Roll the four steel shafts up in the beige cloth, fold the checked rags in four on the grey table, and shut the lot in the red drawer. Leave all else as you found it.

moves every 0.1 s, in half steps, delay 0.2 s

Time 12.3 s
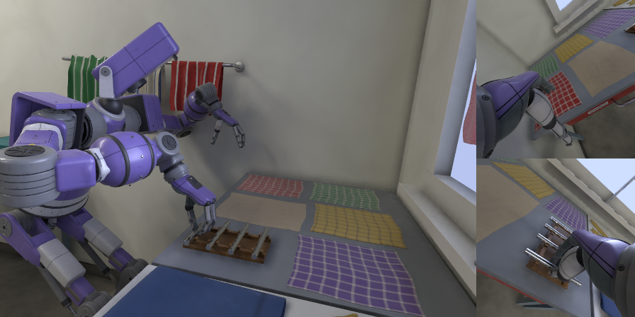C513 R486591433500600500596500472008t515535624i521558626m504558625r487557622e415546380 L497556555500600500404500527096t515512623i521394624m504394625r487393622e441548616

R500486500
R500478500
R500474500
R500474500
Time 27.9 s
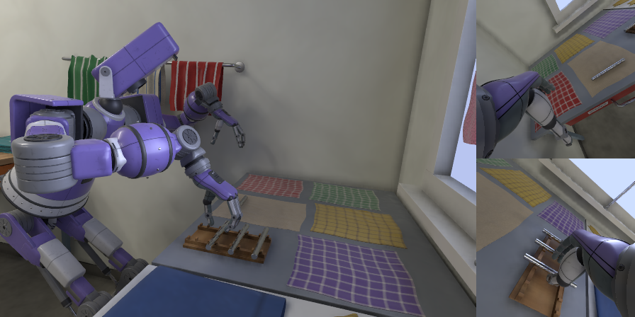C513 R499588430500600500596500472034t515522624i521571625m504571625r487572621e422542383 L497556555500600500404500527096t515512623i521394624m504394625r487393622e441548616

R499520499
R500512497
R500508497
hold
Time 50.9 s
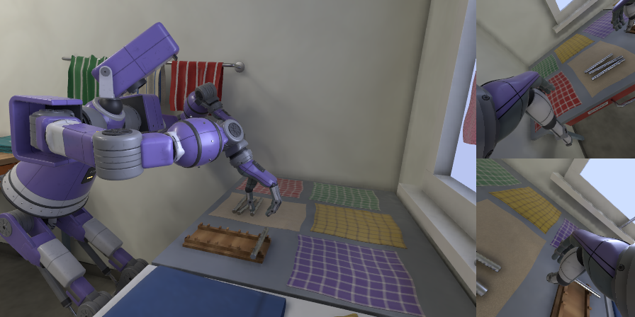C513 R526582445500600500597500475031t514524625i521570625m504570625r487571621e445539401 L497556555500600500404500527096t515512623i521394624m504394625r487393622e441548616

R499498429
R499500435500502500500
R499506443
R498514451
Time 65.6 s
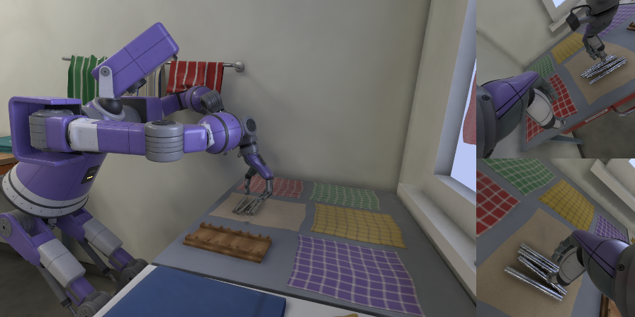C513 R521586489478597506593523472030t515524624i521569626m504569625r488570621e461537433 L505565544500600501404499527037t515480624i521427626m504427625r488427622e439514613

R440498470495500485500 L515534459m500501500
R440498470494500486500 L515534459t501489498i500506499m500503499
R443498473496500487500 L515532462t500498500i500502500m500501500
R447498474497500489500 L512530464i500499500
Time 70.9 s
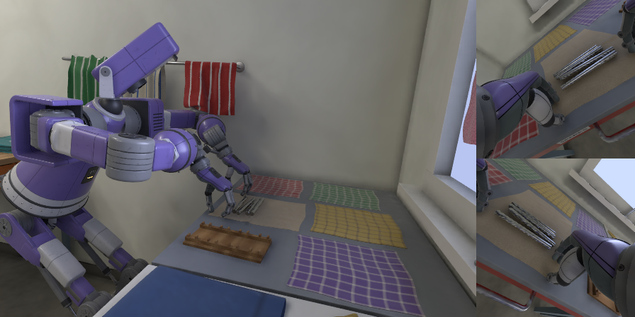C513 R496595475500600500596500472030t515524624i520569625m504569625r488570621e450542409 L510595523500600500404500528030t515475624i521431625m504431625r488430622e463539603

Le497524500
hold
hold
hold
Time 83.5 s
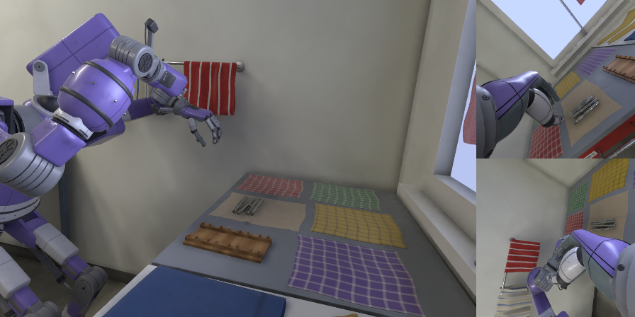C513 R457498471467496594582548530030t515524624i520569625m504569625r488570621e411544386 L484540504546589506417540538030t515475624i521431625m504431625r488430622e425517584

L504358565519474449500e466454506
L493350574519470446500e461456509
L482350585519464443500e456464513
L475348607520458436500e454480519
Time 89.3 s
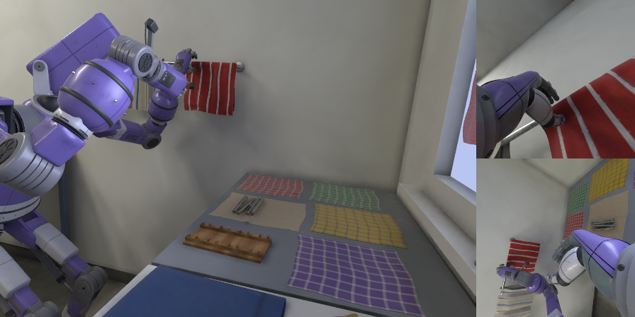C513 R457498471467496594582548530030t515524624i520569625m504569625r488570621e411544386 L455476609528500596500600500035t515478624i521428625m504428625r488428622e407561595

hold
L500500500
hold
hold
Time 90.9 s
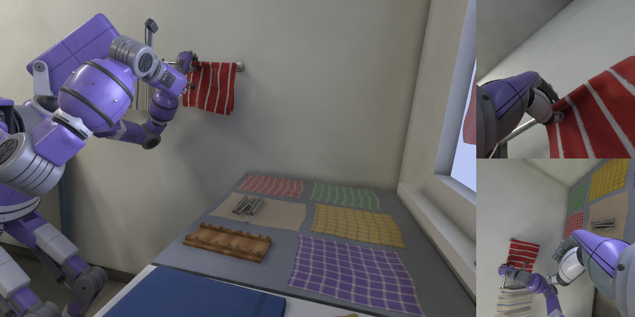C513 R457498471467496594582548530030t515524624i520569625m504569625r488570621e411544386 L455476610528499596500600500015t516470625i521440625m504440625r488440622e406560595

Lt500493500i500505500m500506500r500507499
Lt500497499i500506500m500506499r500508499
Li500507499m500507499r501503498
Li500509498m500508498r501503498
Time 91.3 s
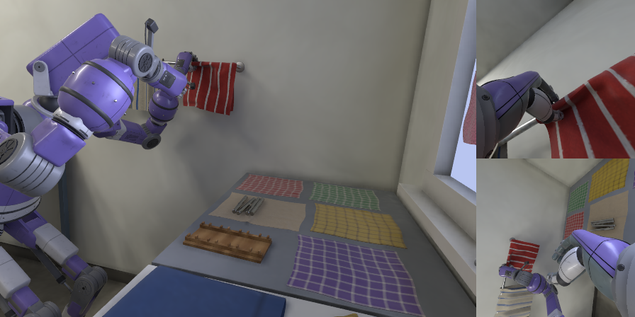C513 R457498471467496594582548530030t515524624i520569625m504569625r488570621e411544386 L455476610528499596500600501011t515470626i521443626m504444627r487442623e406560595

Li500505499m500508499
Lt501490498i499507498m500504498
Lt501488497i499508497
Lt501488498m501504497
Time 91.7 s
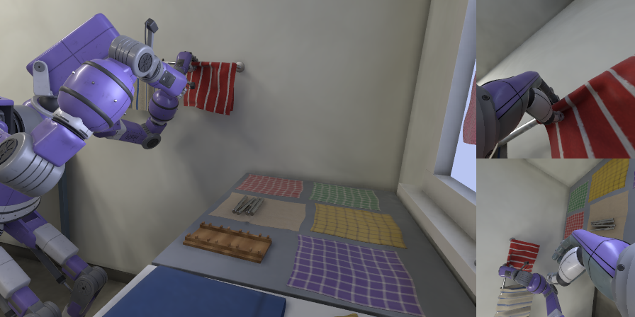C513 R457498471467496594582548530030t515524624i520569625m504569625r488570621e411544386 L455476610528499596500600501011t515472625i522444627m503447628r487443623e406560595

hold
hold
hold
hold
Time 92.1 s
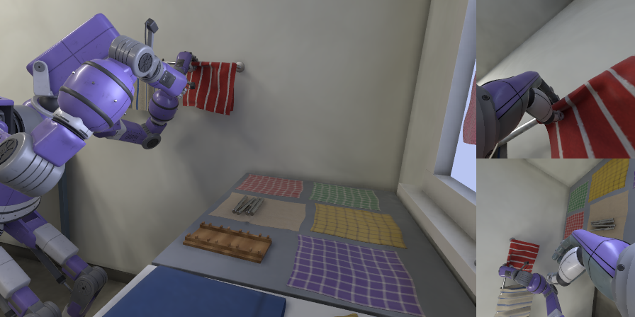C513 R457498471467496594582548530030t515524624i520569625m504569625r488570621e411544386 L455476610528499596500600501010t515471626i522445627m504446627r487443623e406560595

hold
hold
hold
L497502500
L494502500
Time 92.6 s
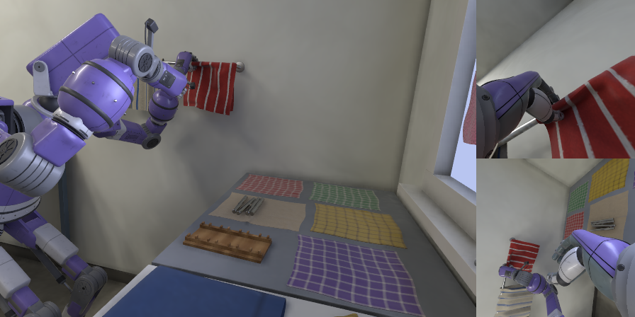C513 R457498471467496594582548530030t515524624i520569625m504569625r488570621e411544386 L455476610528499596500600501010t515471626i522445627m504446627r487443623e406560595

L490502502
L486502503
L482502505
L479502505
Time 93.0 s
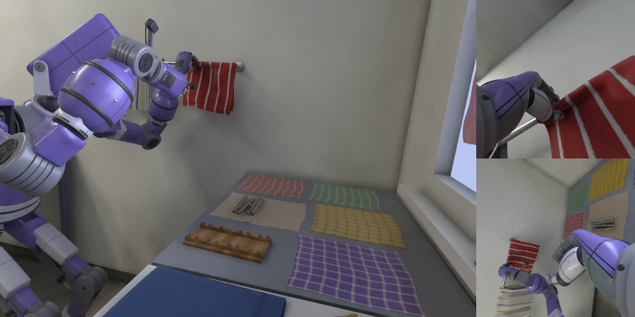C513 R457498471467496594582548530030t515524624i520569625m504569625r488570621e411544386 L454476610529499596500600501010t516470626i522444627m504446627r487443623e406561595

L479502505
L477502506
L477502506
L479502505
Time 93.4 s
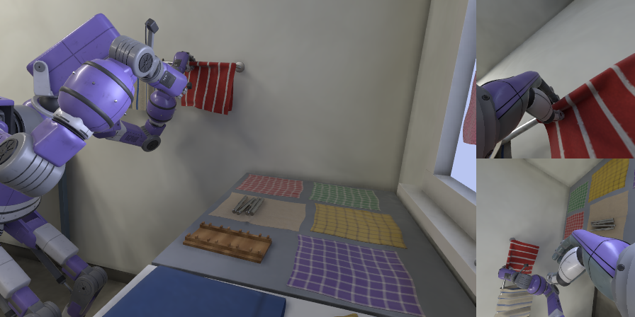C513 R457498471467496594582548530030t515524624i520569625m504569625r488570621e411544386 L451476611529499596500600501010t516470626i522444627m504446627r487443623e406564594

L482502505
L482502505
L483502503
hold
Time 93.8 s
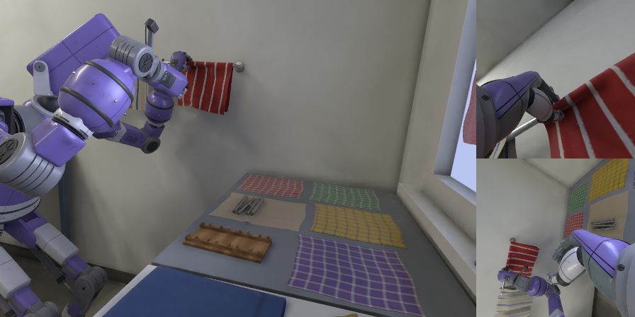C513 R457498471467496594582548530030t515524624i520569625m504569625r488570621e411544386 L448476612529499596500600501010t516470626i522444627m504446627r487443623e406565593

L490502502
L493502502
hold
hold
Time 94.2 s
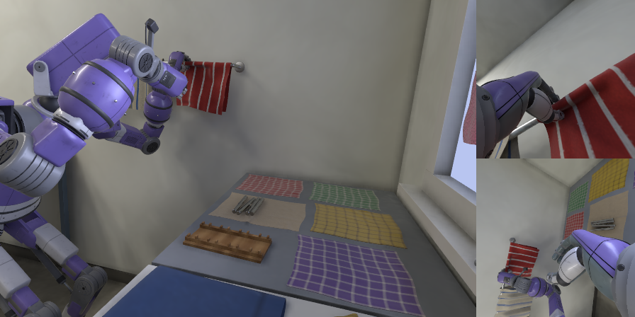C513 R457498471467496594582548530030t515524624i520569625m504569625r488570621e411544386 L446476613529499596500600501010t516470626i522444627m504446627r487443623e406566593

hold
hold
hold
hold
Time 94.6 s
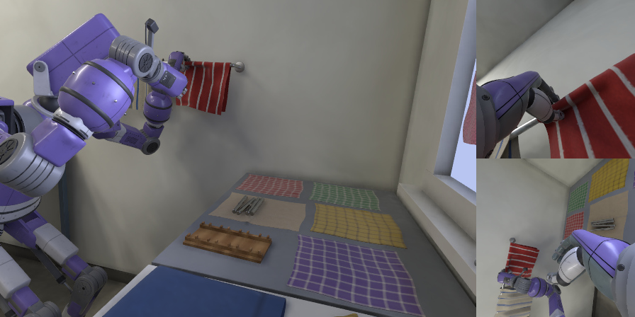C513 R457498471467496594582548530030t515524624i520569625m504569625r488570621e411544386 L446476613529499596500600501010t516470626i522444627m504446627r487443623e406566593

hold
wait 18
L494502500
L490500502
L489500503
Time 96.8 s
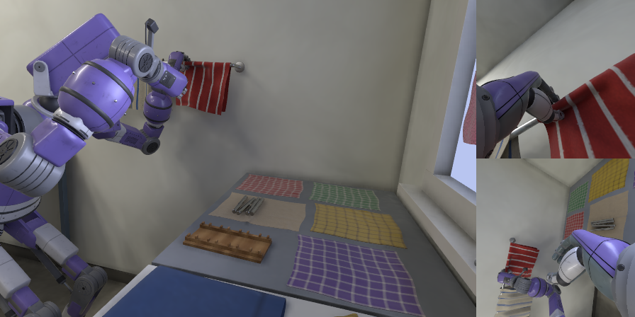C513 R457498471467496594582548530030t515524624i520569625m504569625r488570621e411544386 L446476613529499596500600501010t516470626i522444627m504446627r487443623e406566593

L485500505
L482500505
L479500505
L479500505
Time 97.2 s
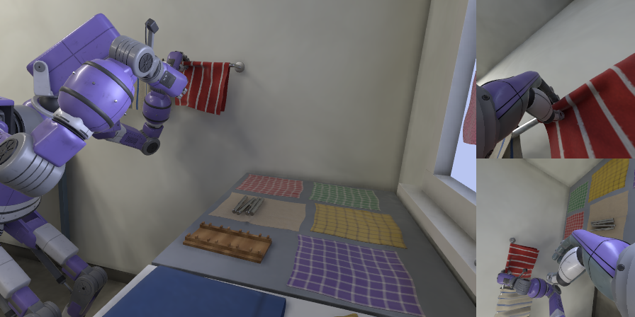C513 R457498471467496594582548530030t515524624i520569625m504569625r488570621e411544386 L444476613529499596500600501010t516471626i522445627m504447627r487443622e406567593

L479500505
L479500505
L477500506
L479500505
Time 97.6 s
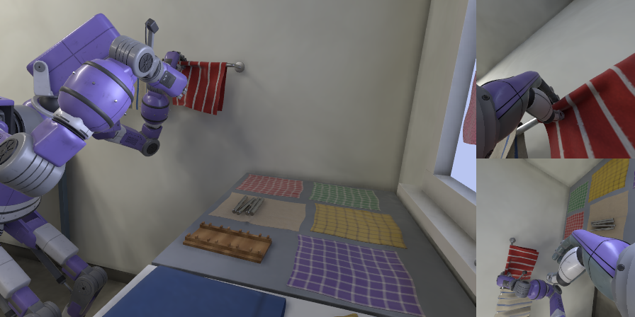C513 R457498471467496594582548530030t515524624i520569625m504569625r488570621e411544386 L440476614529499596500600501010t516471626i522445627m504447627r487443622e405568592

L482500505
L486500503
L487500502
L490500502
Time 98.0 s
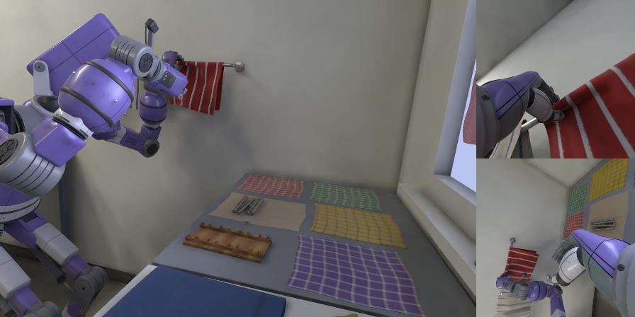C513 R457498471467496594582548530030t515524624i520569625m504569625r488570621e411544386 L438476615529499596500600501010t516471626i522445627m504447627r487443622e405569592

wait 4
Lt499491497i499505498m500502498r500500499
Lt499500498i499494500m500492499r500492500
L494500500t499509499i499483500m500479501r500487500
Lt499513499i499481500m500483499r500483500
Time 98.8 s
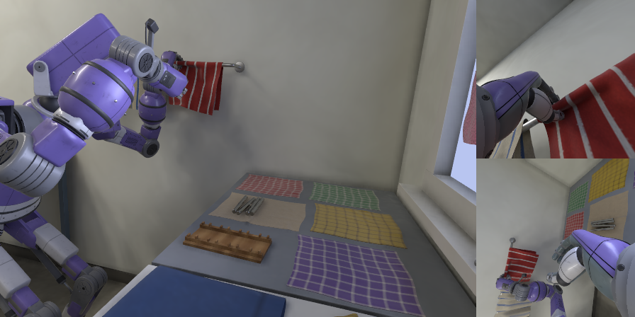C513 R457498471467496594582548530030t515524624i520569625m504569625r488570621e411544386 L437476616529499596500600501010t516471626i522445626m504446626r487443622e405570592

Lt500512500i500486499m500489499
Lt500506500i500492499m500493499r500492499
Lt500502500m500495500
hold
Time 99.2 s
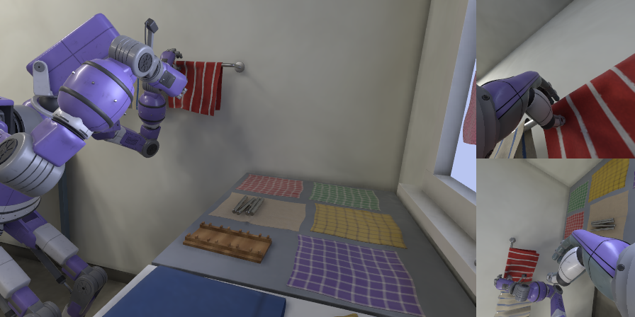C513 R457498471467496594582548530030t515524624i520569625m504569625r488570621e411544386 L436476615528499596500600501040t515483624i521426626m504428625r487425622e405570592

hold
hold
hold
hold
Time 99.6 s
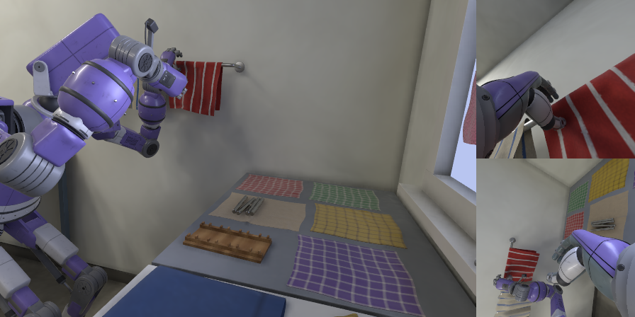C513 R457498471467496594582548530030t515524624i520569625m504569625r488570621e411544386 L436476615528499596500600501045t515484624i521423626m504423626r487423621e405570592

hold
hold
hold
L500500497
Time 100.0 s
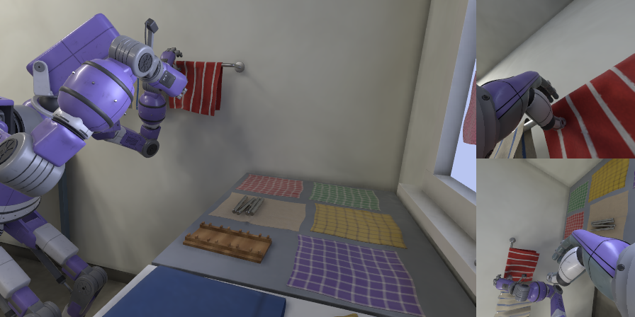C513 R457498471467496594582548530030t515524624i520569625m504569625r488570621e411544386 L436476615528499596500600501045t515484624i521423626m504423626r487423621e405570592

L498500493
L496500487
L494500480
L492500473
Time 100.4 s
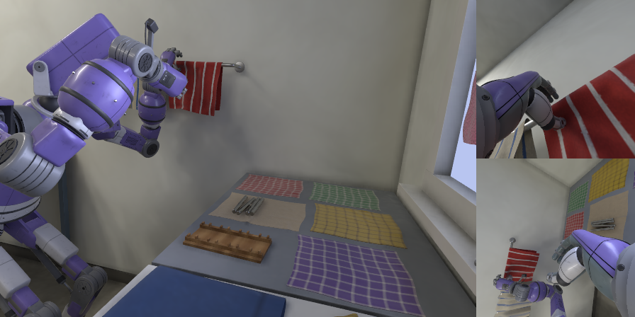C513 R457498471467496594582548530030t515524624i520569625m504569625r488570621e411544386 L436476615528499596500600500045t515484624i521423626m504423626r487423621e405569592

L491500469e494482509
L490500468e493480510
L490500468e497480509
L494500472e503482506
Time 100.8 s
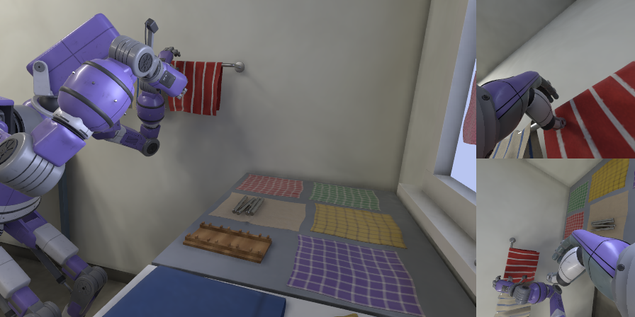C513 R457498471467496594582548530030t515524624i520569625m504569625r488570621e411544386 L435476609528499596500600501045t515484624i521423625m504423626r487423621e404567593

L494500477e506484503
L495500485
L496500490
hold
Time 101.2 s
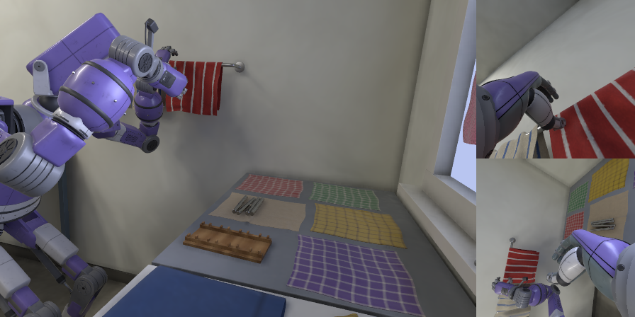C513 R457498471467496594582548530030t515524624i520569625m504569625r488570621e411544386 L433476604528499596500600501045t515484624i521423626m504423626r487423621e405564594

hold
hold
hold
hold
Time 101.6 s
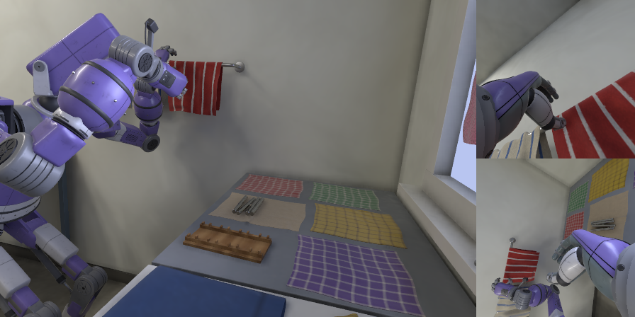C513 R457498471467496594582548530030t515524624i520569625m504569625r488570621e411544386 L433476603528499596500600501045t515484624i521423626m504423626r487423621e405564594

hold
hold
hold
hold
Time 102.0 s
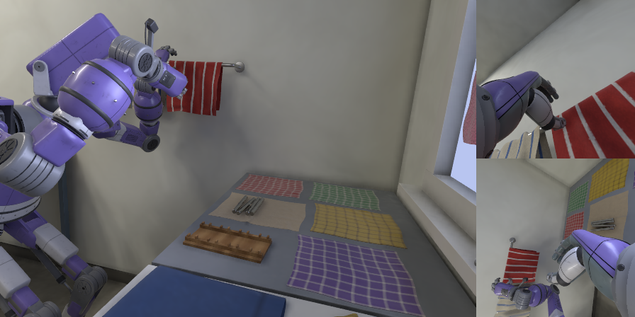C513 R457498471467496594582548530030t515524624i520569625m504569625r488570621e411544386 L433476603528499596500600501045t515484624i521423626m504423626r487423621e405564594

hold
hold
hold
hold
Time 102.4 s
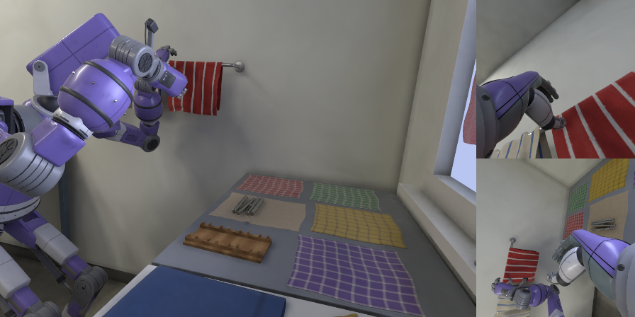C513 R457498471467496594582548530030t515524624i520569625m504569625r488570621e411544386 L433476603528499596500600501045t515484624i521423626m504423626r487423621e405564594

hold
hold
R500504500497500500500
R500510500496500499500
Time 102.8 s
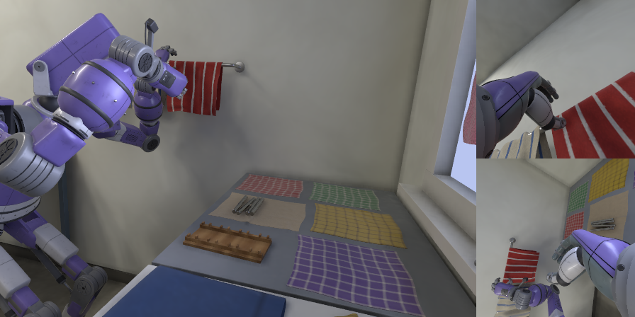C513 R457498471467496594582548530030t515524624i520569625m504569625r488570621e411544386 L433476603528499596500600501045t515484624i521423626m504423626r487423621e405564594

R499518499491502497500
R497528500486502497500
R497536500480502498500
R497546500476502496500
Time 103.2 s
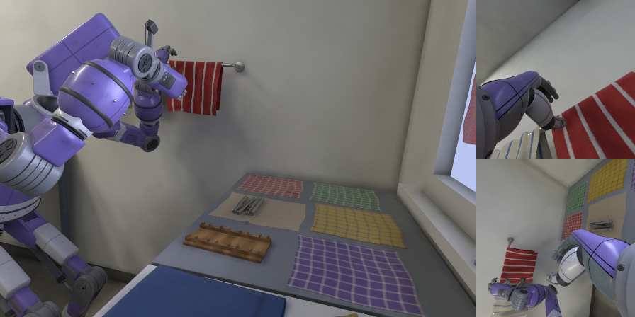C513 R457500471468500595583549528030t515524624i520569625m504569625r488570621e410543386 L433476603528499596500600501045t515484624i521423626m504423626r487423621e405564594

R497554500473504493500
R496562501469504492500
R494564503466504492500
R496564501463506492500
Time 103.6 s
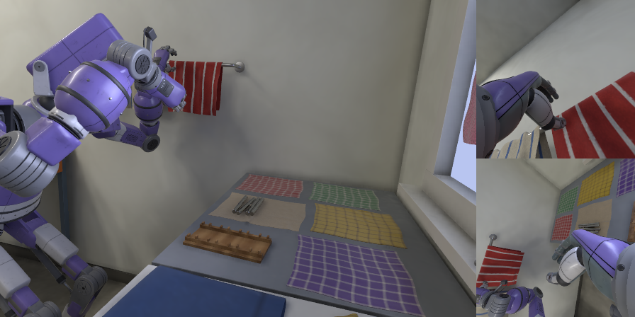C513 R456511471471518594585550517030t515524624i520569625m504569625r488570621e409543383 L433476603528499596500600501045t515484624i521423626m504423626r487423621e405564594

R496564501463506492500
R493560502465504494500
R493560502465504494500
R494556503465506494500
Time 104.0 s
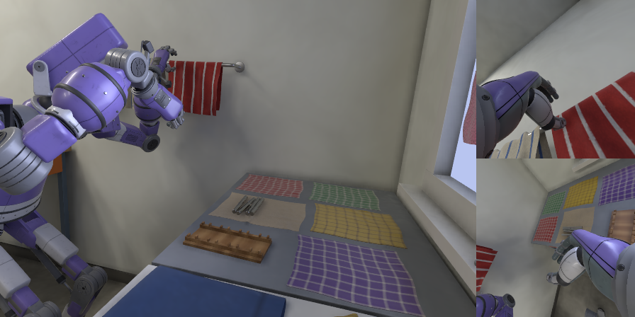C513 R455525471475542587588548502030t515524624i520569625m504569625r488570621e408540382 L433476603528499596500600501045t515484624i521423626m504423626r487423621e405564594

R494556503463506492500
R493554504463504492500
R493554504465504494500
R492554503465504494500
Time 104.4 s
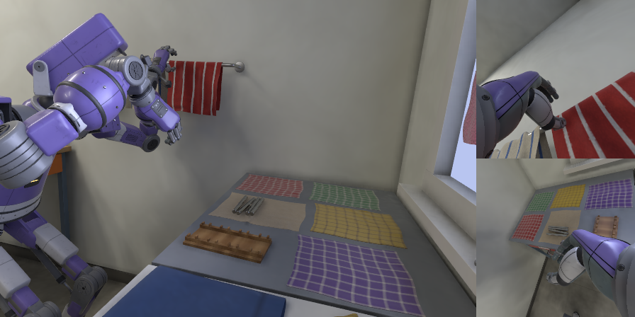C513 R454538471481564574590542487030t515524624i520569625m504569625r488570621e408537383 L433476603528499596500600501045t515484624i521423626m504423626r487423621e405564594

R492554503465504494500
R493554502465506494500
R493554504463506492500
R492552503463504492500
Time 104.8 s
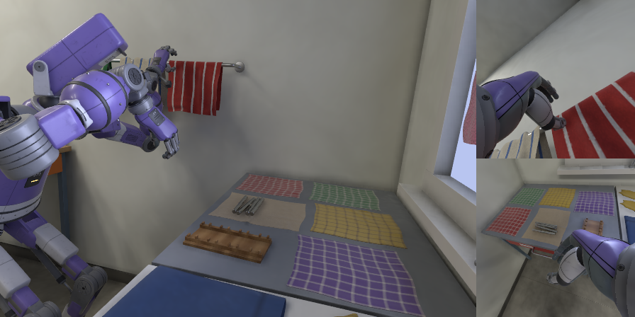C513 R453550471486582556591533475030t515524624i520569625m504569625r488570621e411534386 L433476603528499596500600501045t515484624i521423626m504423626r487423621e405564594

R492552503465504494500
R492552500465504494500
R492550503466504492500e519478535
R492546503466504492500e518468536
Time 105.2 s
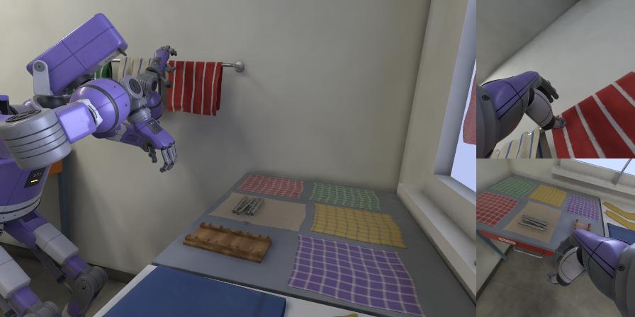C513 R452561470492594534591521464030t515524624i520569625m504569625r488570621e415531393 L433476603528499596500600501045t515484624i521423626m504423626r487423621e405563594

R493542502470504493500e515462539
R492538500472504495500e513460541
R494530500479504496500e511468535 L501500499
R494524500483502497500e508474530
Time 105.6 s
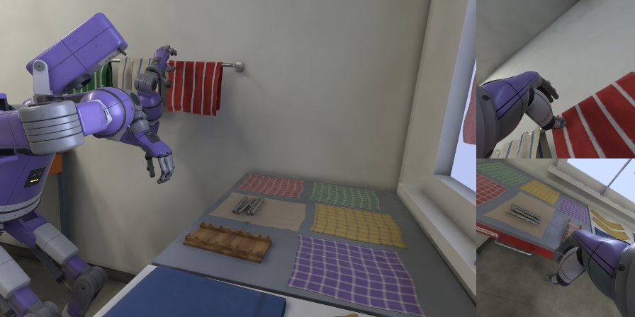C513 R450571470498599513591507459030t515524624i520569625m504569625r488570621e418524400 L433476603528499596500600501045t515484624i521423626m504423626r487423621e405564594

R497516500489502497500e505480521
R497510500493502499500e502480518
hold
hold
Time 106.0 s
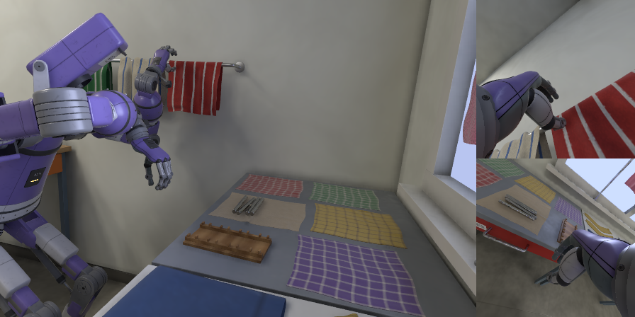C513 R449575469500600501590500457030t515524624i520569625m504569625r488570621e420519405 L433476603528499596500600501045t515484624i521423626m504423626r487423621e405563594

hold
hold
hold
L506500497500502503500
L522498488502508507500
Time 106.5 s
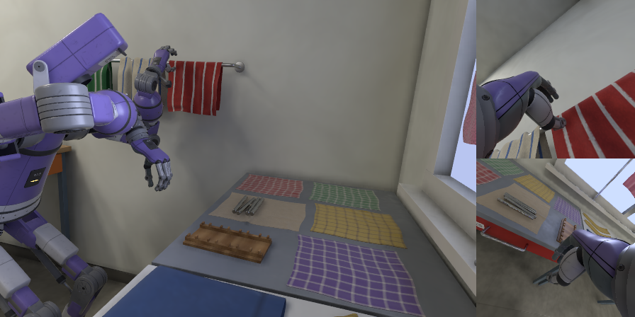C513 R449576469500600501590500456030t515524624i520569625m504569625r488570621e420519406 L433476603528499596500600501045t515484624i521423626m504423626r487423621e405563594

L546498475504516513500
L570500459509526520500e511492500
L592506442513536527500e514488497
L606512425515544534500e516484498
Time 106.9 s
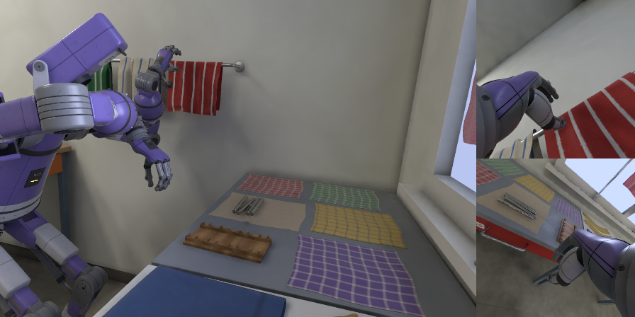C513 R449576469500600501590500456030t515524624i520569625m504569625r488570621e419519405 L442476598538499592492600504045t515484624i521423625m504423626r487423621e406561595

L619524406516550541500e516480501
L623540388518556545500e514474500
L621564372515560551500e514476503
L611590365509564556500e514476500
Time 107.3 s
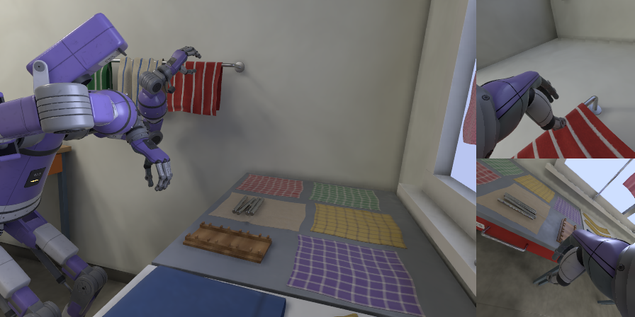C513 R449576469500600501590500456030t515524624i520569625m504569625r488570621e420519406 L466481578566504575470593522045t515484624i521423625m504423626r487423621e409556595

L601624364500564564500e514480497
L583656371487560571500e513490496
L560678383476550580500e517492491
L532688395470540583500e515498493
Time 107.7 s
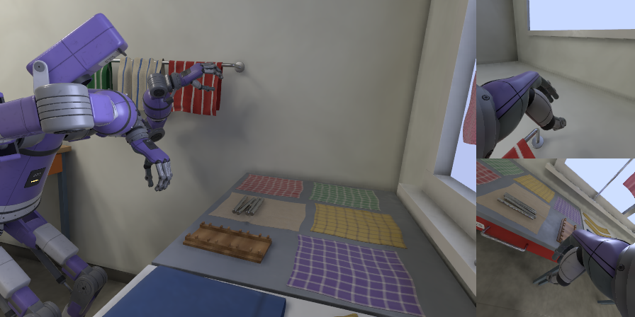C513 R449576469500600501590500456030t515524624i520569625m504569625r488570621e420519406 L487505551583536543447574540045t515484624i521423625m504423626r487423621e412552595

L504682407470530583500e515498493
L482668421473522580500e513496493
L465648433477514575500e510492498
L454630444480510570500e508492497
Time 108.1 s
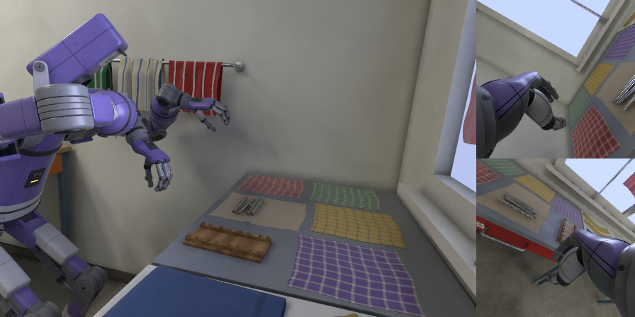C513 R449576469500600501590500456030t515524624i520569625m504569625r488570621e420519405 L489544530555582515421544543045t515484624i521423625m504423626r487423621e415551593

R500502500 L451608458483506561500e506496497
L453584471487502551500e506496494
L459562479491500541500e503498500
L470540485495500528500e504498499
